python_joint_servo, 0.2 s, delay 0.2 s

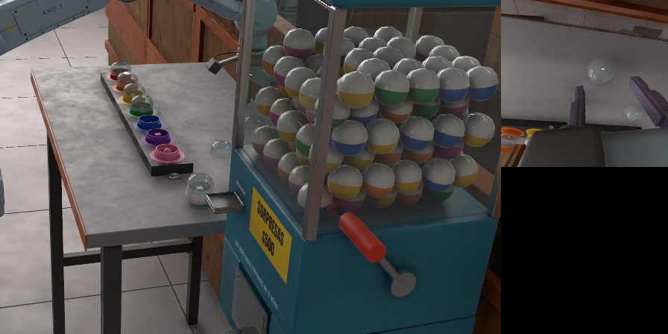R joints -11 62 1 53 -22 76 -30, 732 132 59, 0 0 -100, 34 -94 0, 60. Torso joints 541. Base. Camera 111 -1442 703, 34 83 -43, 94 -34 8
arm.servo_j([-0.188, 1.087, 0.015, 0.931, -0.390, 1.331, -0.519])
arm.gripper.move(0.060)
torso.move(0.541)
base.move(0.000, 0.000, 0.000)

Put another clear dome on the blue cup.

arm.servo_j([-0.187, 1.119, 0.019, 0.951, -0.373, 1.266, -0.492])
